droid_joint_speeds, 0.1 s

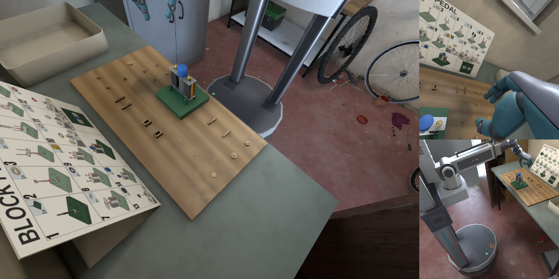R joints 9 96 29 -19 -63 35, 651 -131 1059, 3 1 -100, 77 -63 1, 38, tips 16 22 122, 23 74 123, 7 75 123, -8 32 78, -18 33 70. Torso joints 704. Base. Camera 1009 247 1325, -46 -21 -86, -57 81 11

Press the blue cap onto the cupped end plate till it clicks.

done
